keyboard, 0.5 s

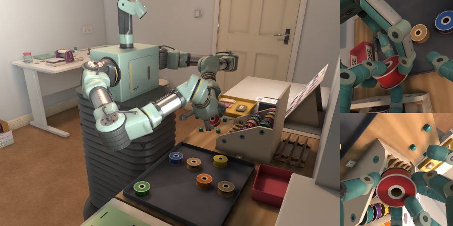R 169 427 956, 37 71 60, 14 -68 72, 48, tips 0 -32 146, 28 16 146, -28 16 146. L 163 419 986, -3 66 -75, -93 26 26, 51, tips 0 53 147, 21 -12 146, -21 -12 147. Base. Camera 594, 0 39 92, 100 -1 0

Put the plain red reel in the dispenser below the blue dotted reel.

R> x15 L> x20 index -9 2 -1 middle 9 3 -1
